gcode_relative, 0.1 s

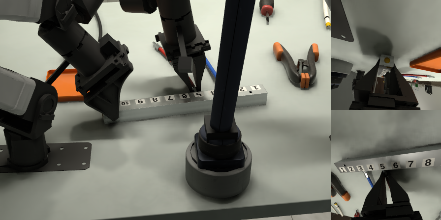R 218 17 20, 3 -19 -98, -15 97 -19, 10. L 163 170 18, 8 -60 -79, 99 14 0, 30. Camera -638 103 578, 82 -3 -58, -4 -100 -1

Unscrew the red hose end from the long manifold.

T1 G91 G1 X0.1 Y-0.5 Z0.0 A6.2 B1.1 C0.1 S0.0
T2 G91 G1 X0.0 Y0.0 Z0.0 A0.0 B0.0 C0.0 S19.9
